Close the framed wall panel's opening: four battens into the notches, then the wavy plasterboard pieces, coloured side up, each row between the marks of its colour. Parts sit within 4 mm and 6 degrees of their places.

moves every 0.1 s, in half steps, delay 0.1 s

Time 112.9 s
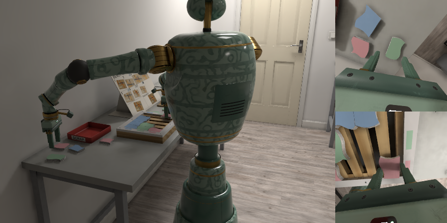C520 R492665690500600499523501597049e564621682 L360665589500600500493500400062e409570555

L496526496
L501518499
L503510500
hold
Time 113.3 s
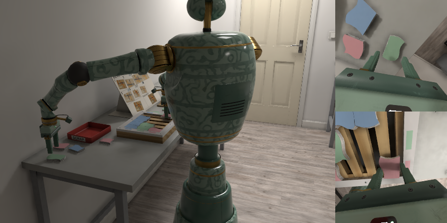C520 R492665690500600499523501597049e564621682 L360669588499600499493499400062e409572558

hold
hold
L500500500
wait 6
R503500500 L501500501
hold
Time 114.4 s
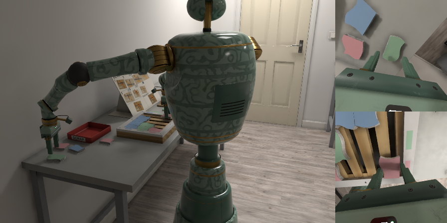C520 R492665690500600499523501597049e564621682 L360669588499600499493499400062e409572558

hold
R500498500 L501498499
R501498501 L501500499
R509498505500498500500 L507510496
R514496508500496500500 L511522494
R514498508 L508528494
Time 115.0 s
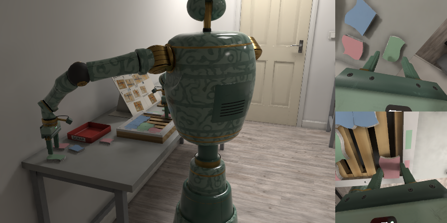C520 R493665691500600499522501597049e565621683 L361671588499600499493499400062e409572558

R509500505500498500500 L503530497
R504504501 L501526499
R500506500 L503518500
R500508500 L503510500
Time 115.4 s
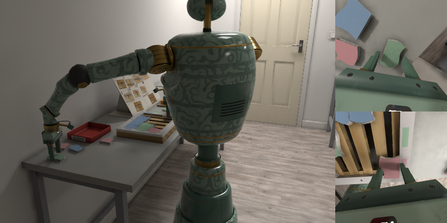C520 R495665692500600499521501598049e566621683 L361677587499600499493499400062e409575560

R501508499 L500506500
R503508500 L500504500
R506508500
hold
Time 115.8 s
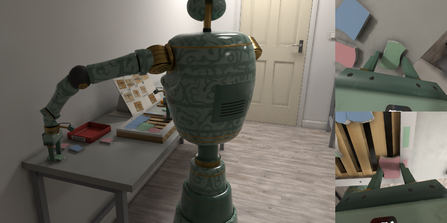C520 R495667692500600499521501598049e567622682 L361678587499600499493499400062e408576561

R503502500
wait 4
L500498500
hold
hold
hold
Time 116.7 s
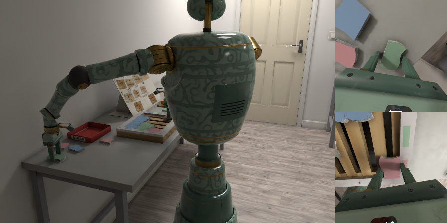C520 R495667692500600499521501598049e567622682 L361678587499600499493499400062e408576561

R503500500500500500510 L500498500500500500460
R503500500500500500506 L500498500500500500460
L500498500500500500460
L501498499500500500490
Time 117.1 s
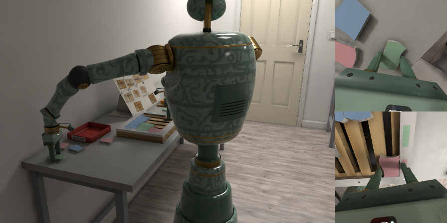C520 R496667692499600499521501598055e567622682 L361678588499600499493499400050e408576561

R500490500 L501488499500500500490
R501472501 L500470500500500500490
R509462511500508500500 L506450506
R520462528500520500500 L514430514
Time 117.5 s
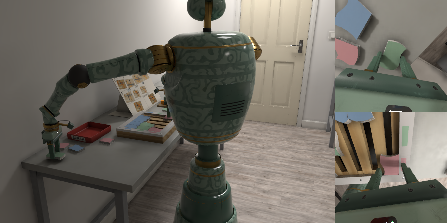C520 R496663693500600500523501597055e568621684 L362673588499600499493499400050e409573558

R526470542500532500500 L533426532500502500500
R529480545500538500500 L558434555
R529488545500542500500 L577452573500502500500
R529494545500542500500 L587476580500502500500
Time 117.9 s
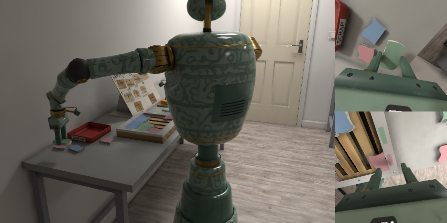C520 R502658702500600500548501588055e572618689 L373659598498600499491499400050e411567551

R526496542500542500500 L591492587500504500500
R525496540500542500500e517498508 L594498590
R525498540501544501500 L593500588
R526500539501544501500 L591498587501502499500
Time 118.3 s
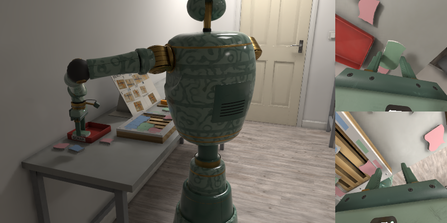C520 R507658711499600499573501568055e576617691 L392658617498600499490499401050e409569557

R526500539500542500500 L594498587501504499500e485516563
R525498538500542500500 L594500587500504500500e486520570
R525498538501542501500 L591498587500504500500e489524578
R525500538503542500500 L594500584
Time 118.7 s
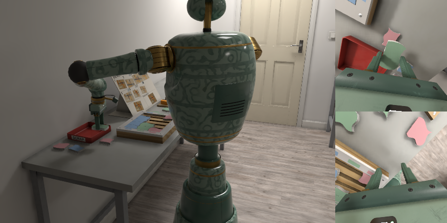C520 R513658719499600500591501542055e580616693 L411659636499600499487499401050e406574572

R526500539501542499500 L593498588501504499500
R525498538500542500500 L591498587
R526500539501542501500 L593498585501504499500
R526502542501542501500 L593498585
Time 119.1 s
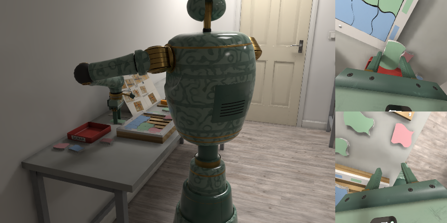C520 R518658727499600500599501512055e583614695 L431658654499600499484499401050e407579592

R526506542500542500500 L593498585501504501500
R528506543500542500500 L593498585
R531512543501542501500 L594498584501502499500
R531522543503540500500 L595498585501502499500
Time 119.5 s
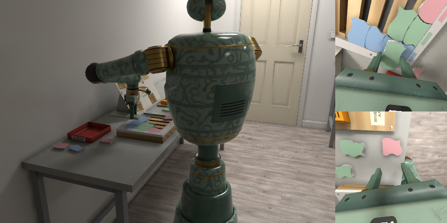C520 R524660737499600500598501480055e584613696 L450659673499600499482499402050e415583615

R524528536501530499500 L593498585501504499500
R515530522500516500500 L593500585
R507526510 L581504574500502500500
R503522503 L566508558
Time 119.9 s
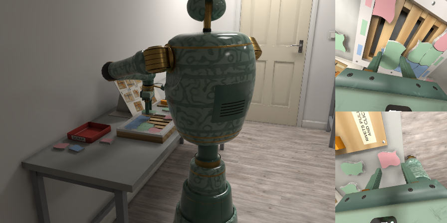C520 R527666742500600500594500466055e584613697 L467659689499600499480499402050e426585631

R500514500 L549512541503502500500
L530518526
R500500497 L513520515
L506520506
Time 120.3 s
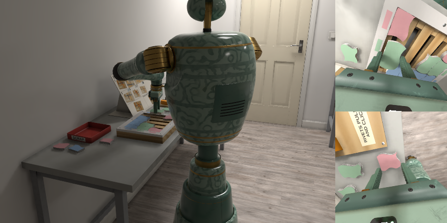C520 R527668742499600500594501466055e584613696 L476663698499600500479499402050e439589641

L501516499
L499510499500500500500
hold
hold
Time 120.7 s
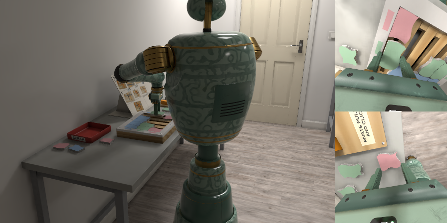C520 R527668742499600500594500466055e584613696 L476665698499600500479499402050e440590641

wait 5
R496502499500500500525 L503500500
R494506497 L503500500500502500500
R494516497 L503504500
R496524499 L501508499
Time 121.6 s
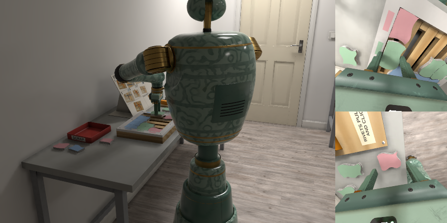C520 R527669742500600500594500466080e583614696 L477665698499600500479499402050e440591641

R499530499 L501510499
R499530499 L501510499
R501526499 L503510500
R501518499 L503508500
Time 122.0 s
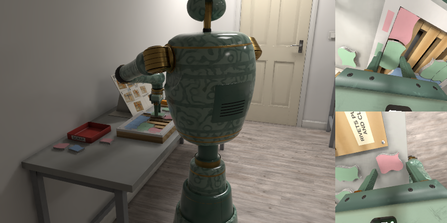C520 R526676742500600500594500466080e581615694 L477668698499600500479499402050e441592641

R500512500 L503504500
R500508500
hold
hold
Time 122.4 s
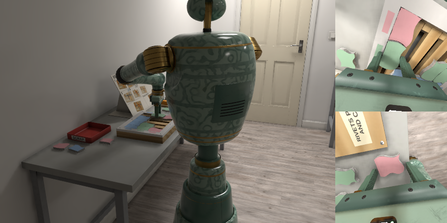C520 R526678742500600500594500466080e580615694 L477669698499600500478499402050e441592641

hold
R500498500501498501460 L500498500500500500519
R500500500501498501460
R501500499500500500460
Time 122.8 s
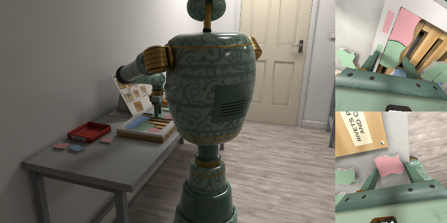C520 R526678742499600501594501467068e581615694 L477668698499600500478499402069e441592641

R501500499500502500490
R499490499500500500490 L499490499
R499472499500500500490 L497472497e490478502
R497450494500494500500 L484460488500492500500
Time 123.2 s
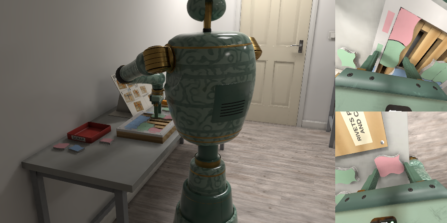C520 R526676742499600500594501467068e581615694 L477666698499600500479499402069e440590641

R493432485500486500500 L460460473500476500500
R482428464499466499500 L434468456500460500500
R467434441499440499500 L414480446500446500500
R460452426499422499500 L404490439500436500500
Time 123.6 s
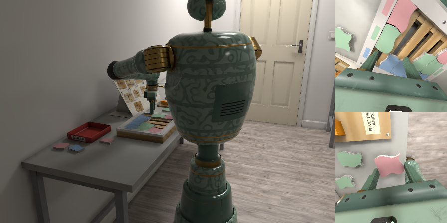C520 R522662735499600501600501492068e584614695 L465659690499600500506500400069e428585632

R457472420499416499500 L402496437499432499500
R458488419497414497500e481514485 L402500437499428499500
R458496422497416497500 L404500439500426500500
R459500425499416499500 L405500437499424501500
